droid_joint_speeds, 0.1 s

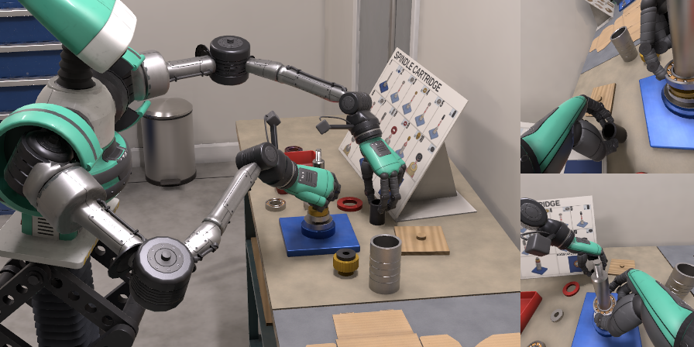R joints 66 31 -65 112 -143 62 -89, 510 84 98, 1 64 -77, 100 -2 0, 24, tips 17 21 124, 16 74 125, 7 45 62, -10 43 56, -22 42 51. L joints 100 42 -102 73 112 -47 -29, 636 167 47, 1 0 -100, -62 78 0, 26, tips 15 -24 124, 24 -65 126, 6 -65 125, -10 -43 56, -22 -42 51. Torso joints 232. Camera 600 -1528 875, -12 91 -41, 99 12 -2

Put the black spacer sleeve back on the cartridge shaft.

[-0.08, -0.02, -0.06, -0.06, -0.11, -0.09, 0.02, 0.91, 0.000, 0.000, 0.000, 0.000, 0.000, 0.000, 0.000, 0.000, 0.000, 0.000, 0.000, 0.000, 0.000, 0.000, 0.000, 0.00, 0.00, 0.00, -0.01, 0.00, 0.00, -0.01, 0.88, 0.000, 0.000, 0.000, 0.000, 0.000, 0.000, 0.000, 0.000, 0.000, 0.000, 0.000, 0.000, 0.000, 0.000, 0.000, 0.000]
